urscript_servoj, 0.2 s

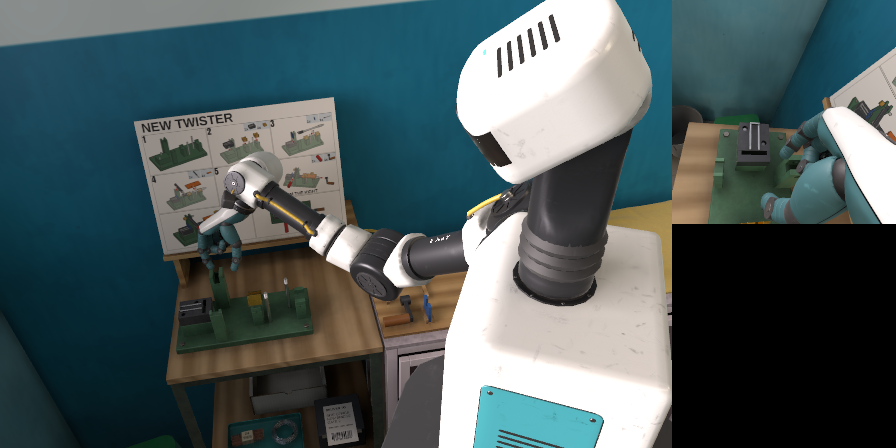R joints 43 20 70 36 -85 -3, 612 -323 170, -11 27 -95, 99 10 -9, 25, tips 15 20 124, 15 75 125, 6 44 74, -10 41 66, -21 39 60. Torso joints 461. Base. Camera 9 400 911, 34 -73 -59, -93 -37 -7
servoj([0.7512, 0.3484, 1.2264, 0.6221, -1.4801, -0.0577])
rq_move(189)
set_thumb([0.015, 0.020, 0.124])
set_index([0.015, 0.075, 0.125])
set_middle([0.006, 0.044, 0.074])
set_ring([-0.010, 0.041, 0.066])
set_little([-0.021, 0.039, 0.060])
set_torso([0.461])
set_base([0.000, 0.000, 0.0000])

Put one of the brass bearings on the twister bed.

servoj([0.8061, 0.4399, 1.0311, 0.8797, -1.5154, -0.3834])
set_thumb([0.016, 0.020, 0.124])
set_index([0.015, 0.074, 0.126])
set_little([-0.021, 0.039, 0.059])
set_base([0.000, 0.000, 0.0001])
